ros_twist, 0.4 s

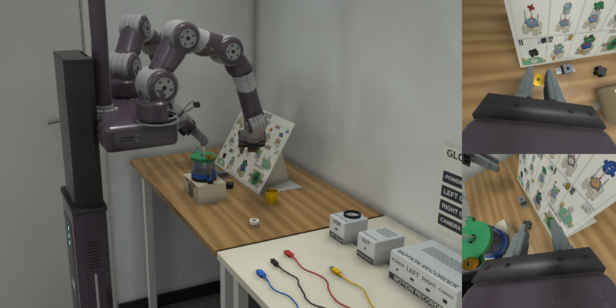R 467 10 184, 26 72 -64, 94 -34 0, 44. L 436 373 126, 65 -22 -72, -33 -94 -1, 24. Base. Camera -436 -1794 803, 40 87 -30, 91 -42 0

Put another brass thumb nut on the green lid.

right_twist: {linear: {x: 0.000, y: 0.000, z: 0.000}, angular: {x: 0.00, y: 0.00, z: 0.00}}
right_gripper: {position: 0.044}
left_twist: {linear: {x: -0.103, y: -0.202, z: 0.091}, angular: {x: 0.00, y: 0.00, z: -0.61}}
left_gripper: {position: 0.000}
cmd_vel: {linear: {x: 0.000, y: 0.000}, angular: {z: 0.000}}
